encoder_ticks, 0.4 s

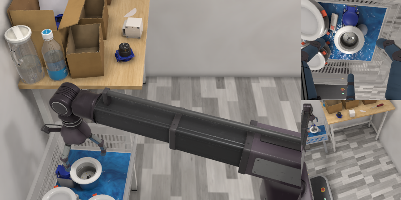R joints -72 154 188 0 -90 101, 297 743 546, 1 0 -100, 87 -49 1, 118, tips 0 -67 147, 58 33 147, -58 33 147. Torso joints 312. Camera -395 455 1507, 69 6 -72, 5 -100 -4
1232,154,188,2044,1025,3199,118,0,-67,147,58,33,147,-58,33,147,312

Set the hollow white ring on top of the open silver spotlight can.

1232,154,188,2044,1025,3199,119,0,-67,147,58,34,147,-58,34,147,342
